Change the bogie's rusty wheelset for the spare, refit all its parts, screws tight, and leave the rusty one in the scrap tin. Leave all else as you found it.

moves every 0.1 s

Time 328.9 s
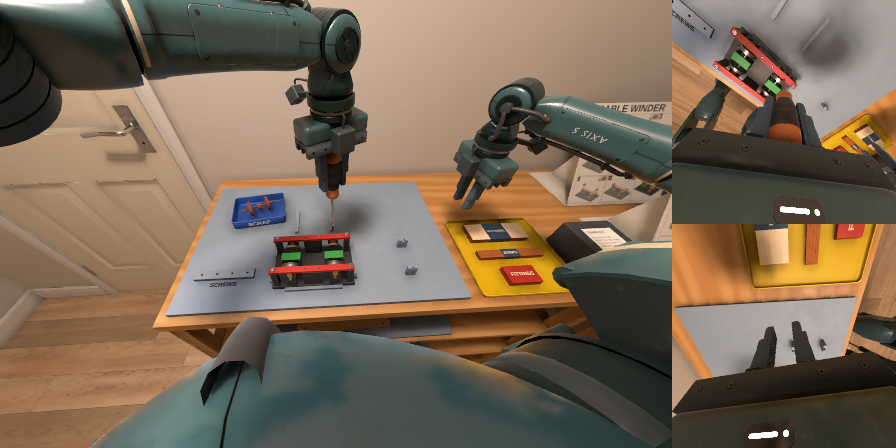C547 R573588350500600500524500403023e620540292 L499567339500600500578500562029e444505288 E482547

L516499501500444500500
L515499501500445501500e516501499
L513500501500449501500e514503501
L509504500500464500500
L506507500500481500500
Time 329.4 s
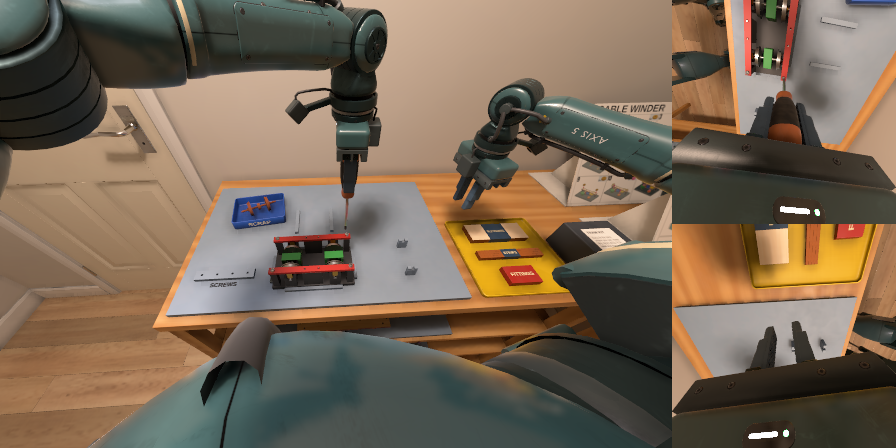C547 R573588350500600500524500403023e620540292 L507567339500600500498500600029e452505288 E482547

L503505500500492500500
hold
hold
hold
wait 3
L500502500
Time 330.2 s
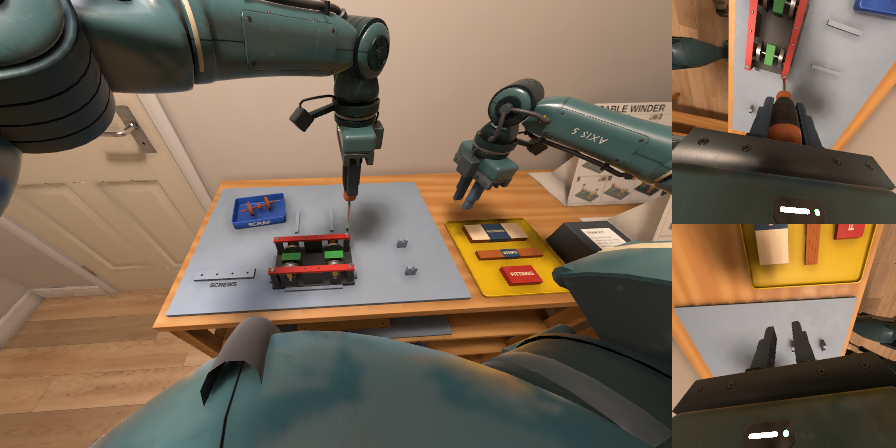C547 R573588350500600500524500403023e620540292 L508569339500600500491500600029e453505288 E482547

L500505500
L499508500
L500508500
L500505500
hold
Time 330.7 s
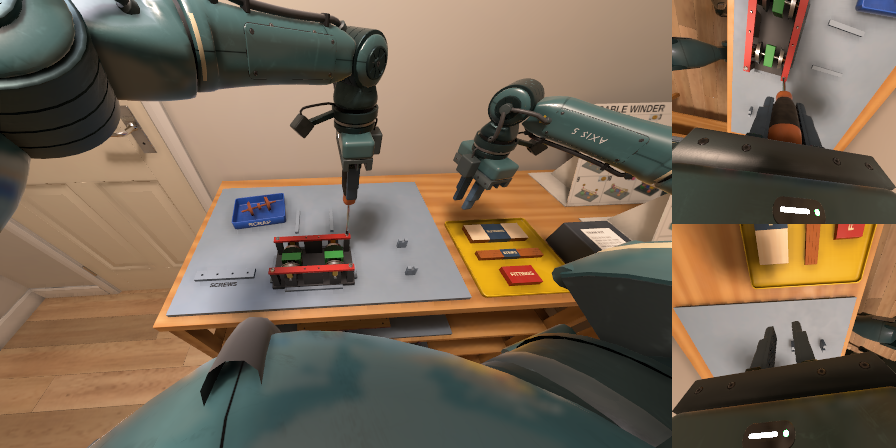C547 R573588350500600500524500403023e620540292 L507571340500600500491500600029e453507289 E482547

hold
L501504500500523500500
L501504500500546500500e496507502
L500504499500555499500e495506503
L500504499500557499500e493507503
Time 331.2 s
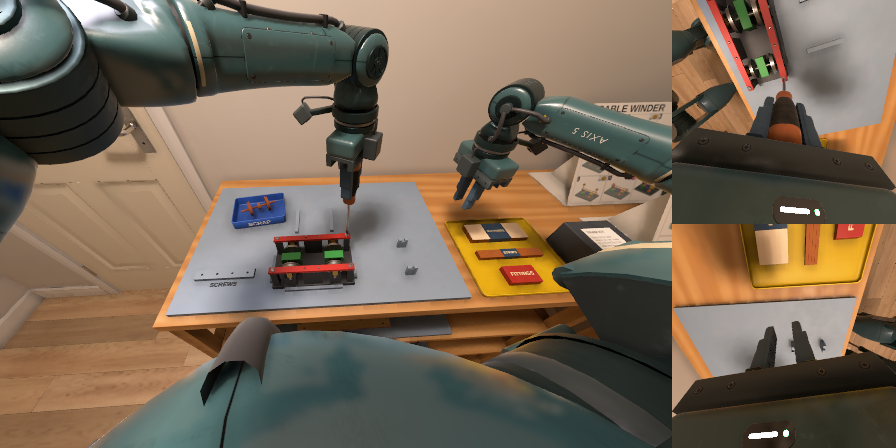C547 R573588350500600500524500403023e620540292 L507571339500600500553500585029e452508289 E482547

L500504499500557499500e494508504
L500504499500556499500e495509505
L500504499500556499500e495509505
L500504499500557500500e496509504
L500503500499557500500e497509503
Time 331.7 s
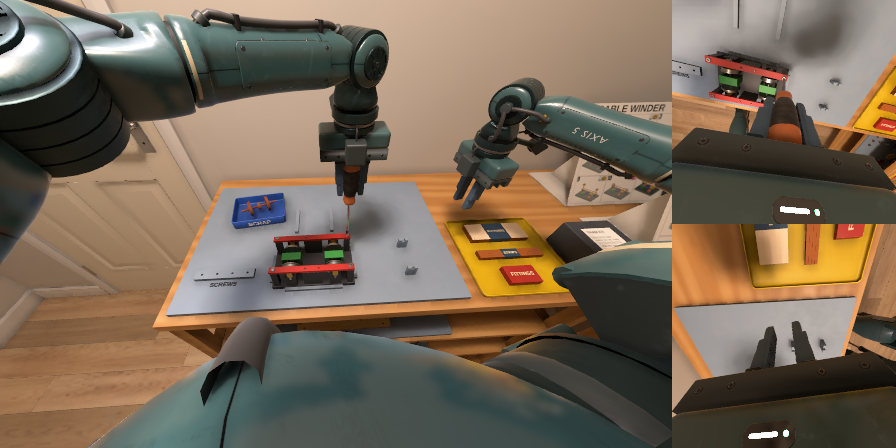C547 R573588350500600500524500403023e620540292 L507571339500600501600500496029e449512291 E482547

L500503500499557499500
L500503500499556499500
L500503499499556499500e497507502
L500503499499557499500
L500503499499557499500
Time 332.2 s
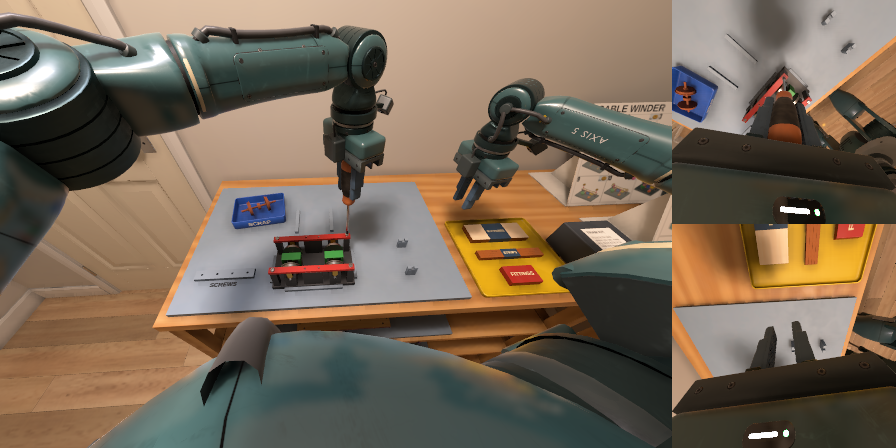C547 R573588350500600500524500403023e620540292 L507571339500600500546500411029e447516292 E482547

L500503499499556500500e500506502
L500503500499557500500
L500503500499557500500
L500503500499556500500e499506501
L500503500499556500500
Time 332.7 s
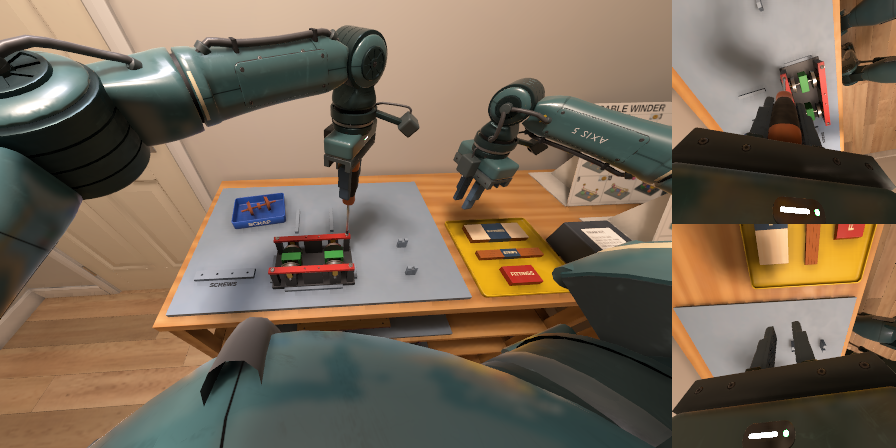C547 R573588350500600500524500403023e620540292 L507571339500600501446500416029e447519293 E482547

L500503500499557500500
L500503500499557500500e500505501
L500503500499557500500
L500503500499557500500
L500503500499553500500e501504501
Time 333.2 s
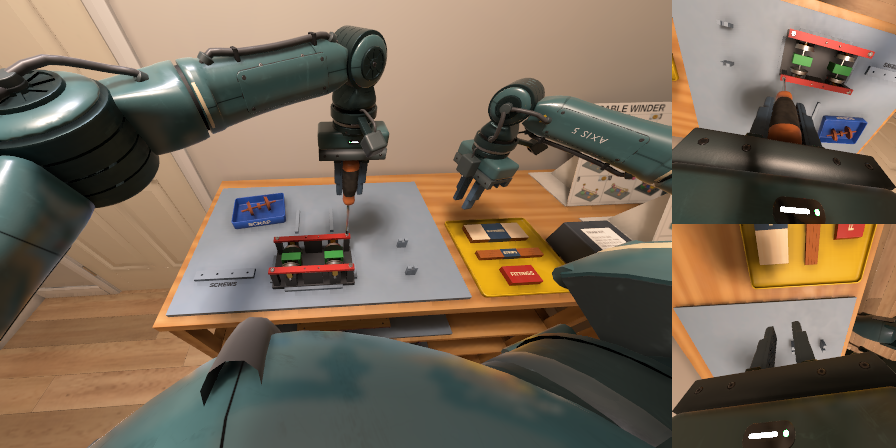C547 R573588350500600500524500403023e620540292 L507571339500600500400500506029e447522294 E482547

L500499500499533500500
L500495499500508500500
L500495499500479500500
L499497499500455500500
L500499499500445501500e501494498
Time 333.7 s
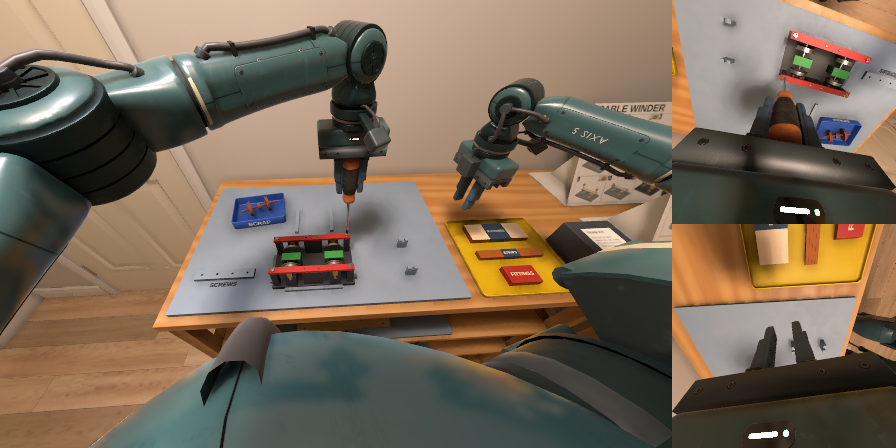C547 R573588350500600500524500403023e620540292 L507570339500600500402500479029e447521294 E482547

L500500500500444501500
L500500500500444500500e501494499
L500500499500443500500
L499500499500443500500
L500500499500443500500e500494498
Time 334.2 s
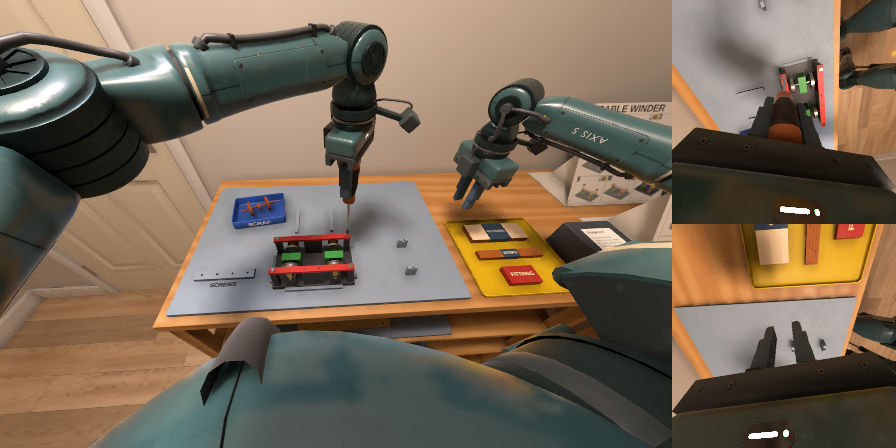C547 R573588350500600500524500403023e620540292 L507570339500600500471500404029e447518293 E482547

L500500500500443500500
L501499499500444500500
L501500499500444500500e501493498
L501500500500443500500
L501500500500443500500
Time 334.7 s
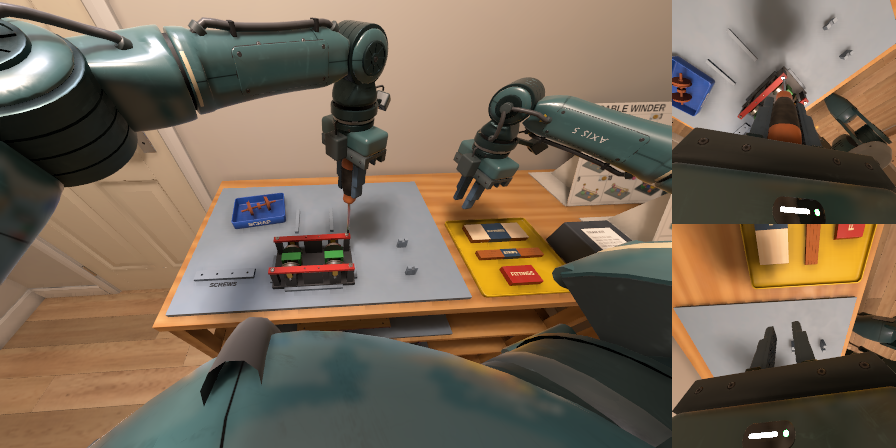C547 R573588350500600500524500403023e620540292 L507570339500600500570500429029e447515292 E482547

L501500500500443500500e503493498
L500499500500443500500
L500499500500444500500
L500500501499444500500e505493497
L501500501499443500500
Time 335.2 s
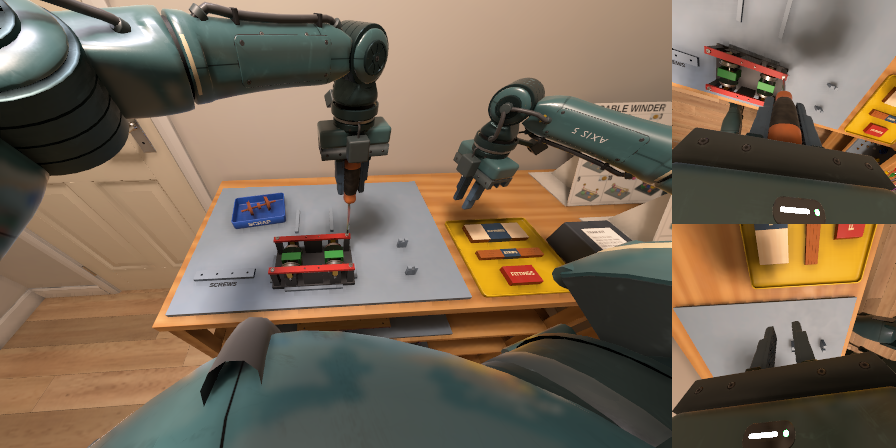C547 R573588350500600500524500403023e620540292 L507569339500600500596500527029e449511291 E482547

L501500500500443501500
L500500500500443501500e504492497
L500500501500443500500
L500500501501447500500
L500503501500467500500e503496497
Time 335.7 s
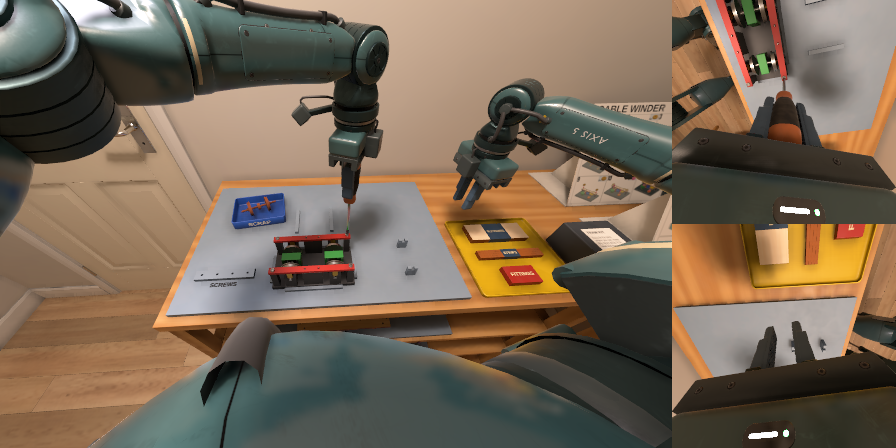C547 R573588350500600500524500403023e620540292 L508570339500600500529500596029e451508289 E482547

L500506500500489500500
L500505500
hold
hold
L500503500500524500500
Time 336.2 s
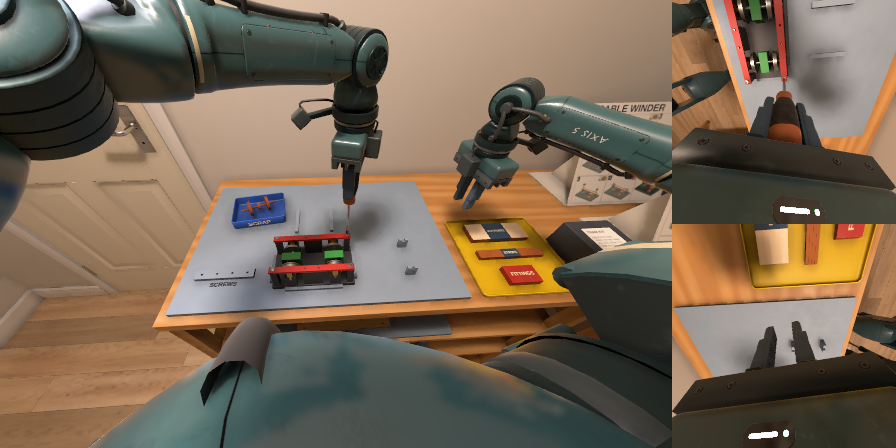C547 R573588350500600500524500403023e620540292 L507571339500600500529500596029e452507289 E482547

L500503499500548500500
L500503500500557499500e495507504
L500503500499558499500
L500503500500558500500
L500503499500558499500e495508504
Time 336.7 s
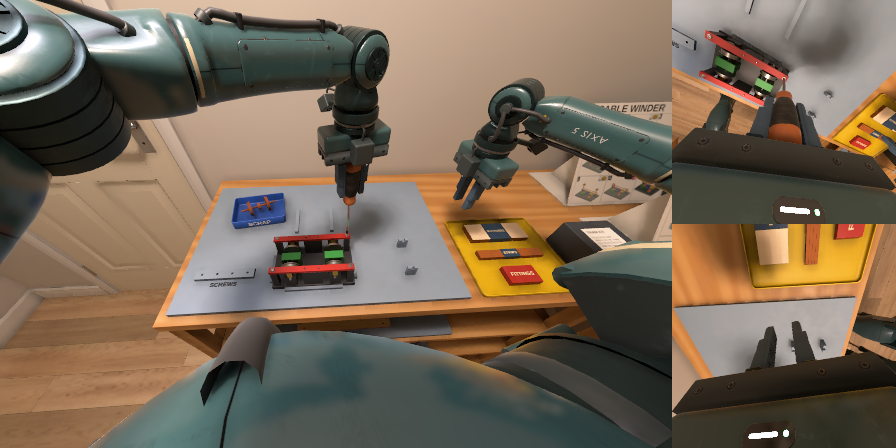C547 R573588350500600500524500403023e620540292 L507571339500600500597500523029e450511291 E482547

L500503500500559499500
L500503499500559499500
L500503500499558499500e497508503
L500503500499558499500
L501503499500558499500
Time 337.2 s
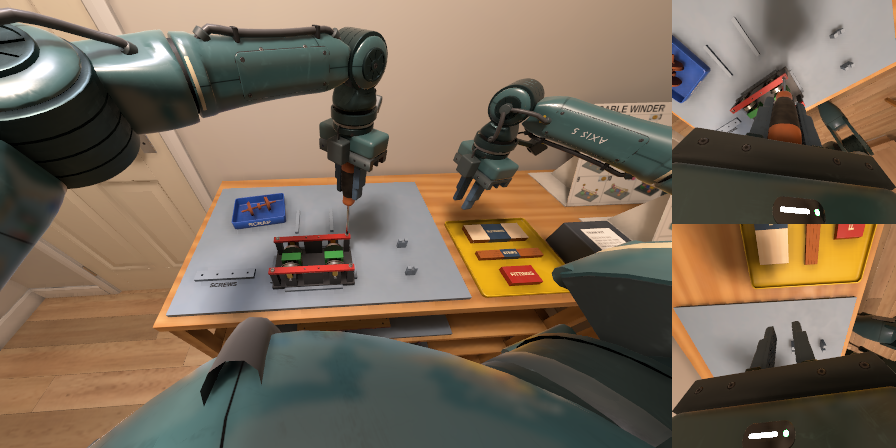C547 R573588350500600500524500403023e620540292 L507571339500600500566501425029e448515292 E482547

L500503499500558499500e498507503
L500503500499559499500
L500503500499559500500
L500503500499558500500e500506502
L500503500499558499500
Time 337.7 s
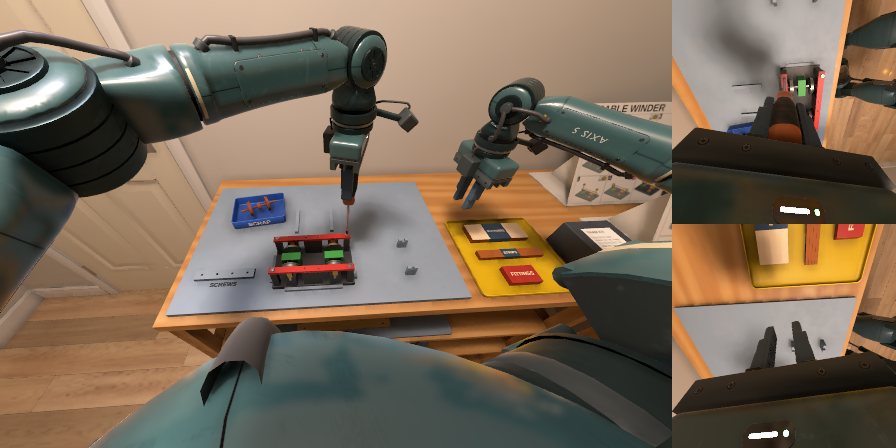C547 R573588350500600500524500403023e620540292 L507571339500600501466501406029e447518293 E482547

L500503500499558500500
L501503500499558500500e501506501
L500503500499559500500
L500503500499559500500
L500503500499558500500e500505501
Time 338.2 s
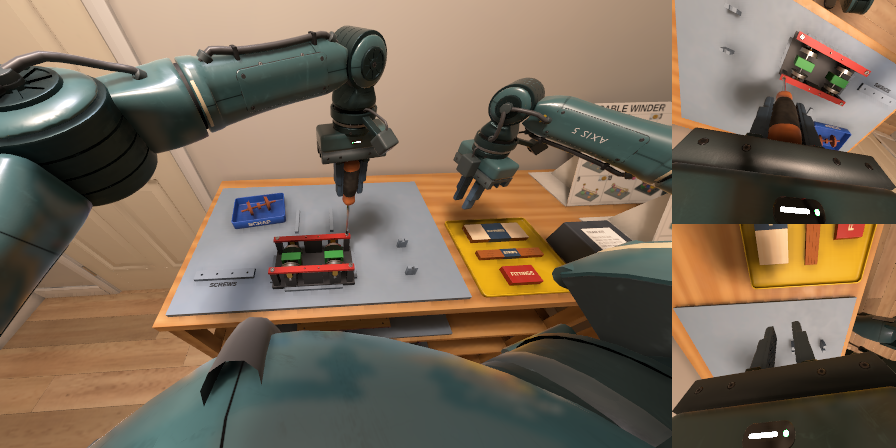C547 R573588350500600500524500403023e620540292 L507571339500600501401500486029e447521294 E482547

L500502500499554500500
L500498499500535500500
L500495499500509500500
L499495500499479500500
L500497500499456500500e502493498
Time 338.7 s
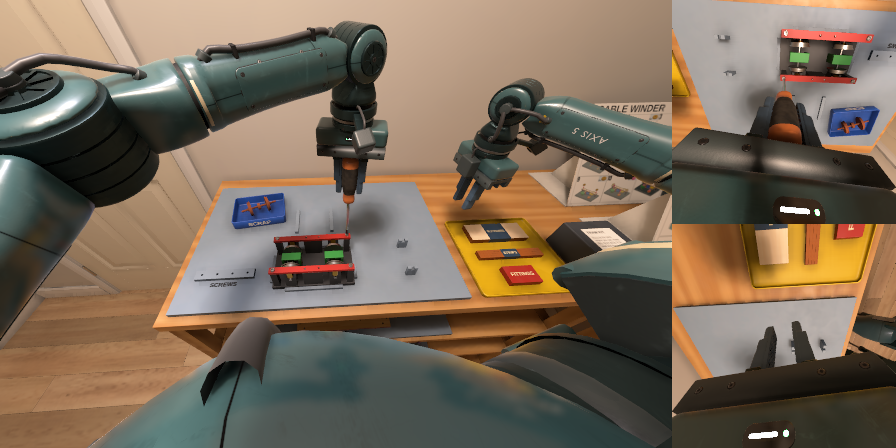C547 R573588350500600500524500403023e620540292 L507570339500600500400500503029e447522294 E482547

L500499499500445501500
L500500499500443501500
L500500499500444500500e499496499
L499500500500444500500
L499500499500443501500
